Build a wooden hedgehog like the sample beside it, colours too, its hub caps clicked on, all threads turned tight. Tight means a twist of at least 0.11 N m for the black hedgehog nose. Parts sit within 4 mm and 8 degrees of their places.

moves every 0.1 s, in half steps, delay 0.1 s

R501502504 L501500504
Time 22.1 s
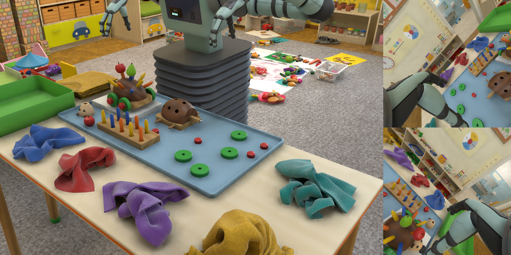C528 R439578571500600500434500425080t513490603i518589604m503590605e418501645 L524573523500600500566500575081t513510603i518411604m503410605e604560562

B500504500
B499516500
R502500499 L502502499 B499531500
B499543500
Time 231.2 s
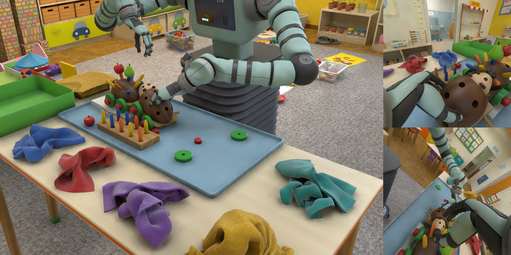C528 R459595568500600500563500422040t513513604i520566606m505566605e415586643 L476627532468573560582488557035t512495605i513431605m506464554e583595516

hold
Lt502471495i501522496
hold
Lt503472496
Lt503470495i502523496
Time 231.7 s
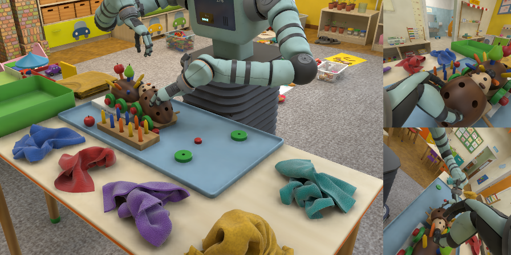C528 R459595568500600500563500422040t513513604i520566606m505566605e415586643 L475627533470572563582486555035t512495605i513432605m506463553e582595515

Lt504468495i503524496
L502500501502500501500
L504498499
L504494499503500503500
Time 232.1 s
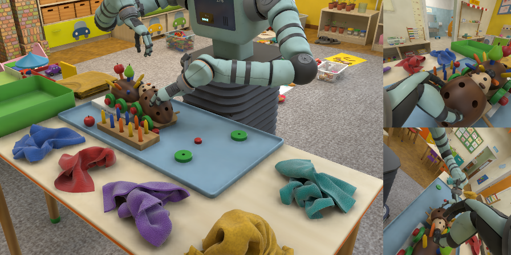C528 R459595568500600500563500422040t513513604i520566606m505566605e415586643 L476627533470571563582486555035t512495605i513432605m506463553e582595515

L506492498505500505500
L505490497506498507500
L505492495506498507500
L505492495506500507500
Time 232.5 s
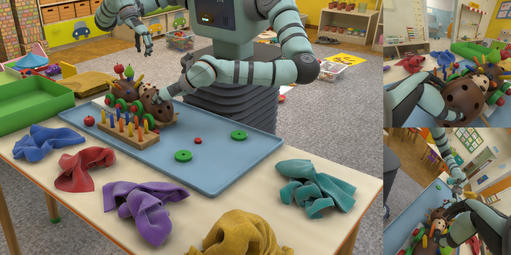C528 R460595568500600500563500422040t513513604i520566606m505566605e415586643 L477625532468568566583486554030t514492605i514436605m506463553e584594515

L504492493506498507500
L505492495506498507500t501467490i502529491
L505490497t502467490i503530490
L505492497501498504500
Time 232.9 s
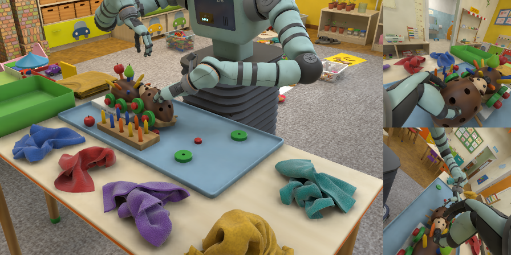C528 R459595568500600500563500422040t513513604i520566606m505566605e415586643 L478624531466563570583486553023t514486605i512437605m506463553e586595516

L505496495
hold
L498500501499500502500t499473490i499525489
hold
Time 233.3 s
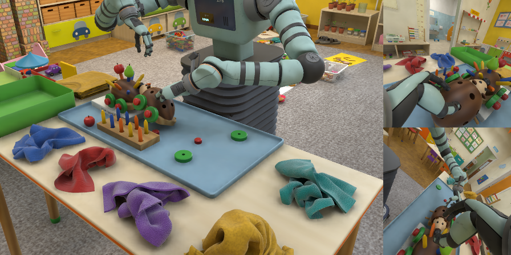C528 R459595568500600500563500422040t513513604i520566606m505566605e415586643 L478623530465562570583486554013t517479604i518445605m506463553e587594516

hold
hold
Li502527488
Rt500498500i499502500m500499499
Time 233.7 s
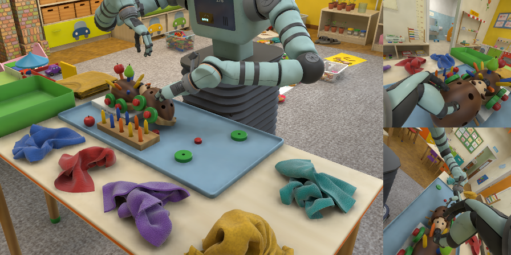C528 R459595568500600500563500422040t513513604i520566606m505566605e415586643 L478622530465562570583487554012t515478604i515444605m506463553e587594516

Rt500493501i498509501m499487493
Rt500484501i496516501m499478481
Rt500480499i495517499m500475467
Rt500483498i495514497m501484465
Rm501493480
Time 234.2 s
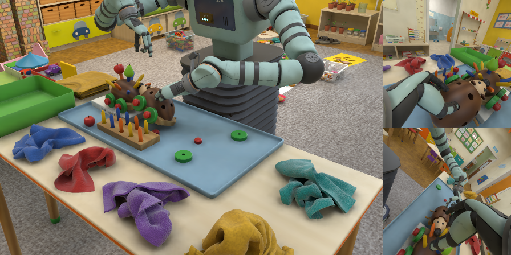C528 R459595568500600500563500422051t513499605i516582606m504543586e415586643 L478622530465562570583487554012t514478604i514444605m506463553e587594516

Ri498505498m501498492
Rm500500496
Rm500500497
hold
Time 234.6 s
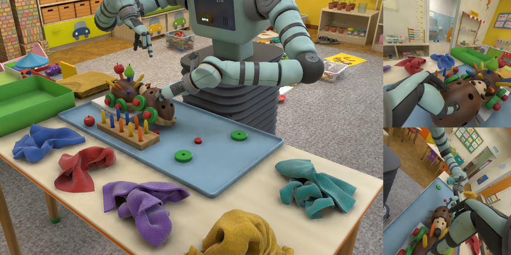C528 R459595568500600500563500422060t512489603i513587604m505536564e415586643 L478622530465562570583487554012t514478604i514444605m506463553e587594516

hold
hold
R507488504499506502500t500508502i500497501
R514474507499514504500t500509502i500495501
R525452510498526507500t500507501i500495501 Lt501475491
